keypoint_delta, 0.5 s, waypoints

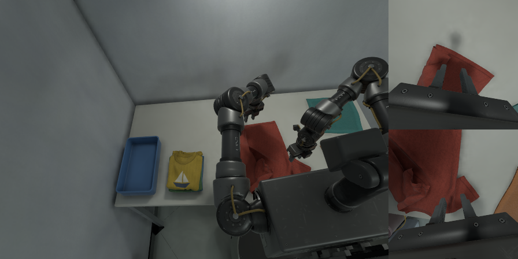R 346 975 445, -5 100 -2, 93 5 36, 34. L 167 975 694, -7 100 1, 93 6 36, 34. Base. Camera 1074, -12 83 55, 99 14 0

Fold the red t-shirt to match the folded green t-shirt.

R501500501 L501500501 B500500422
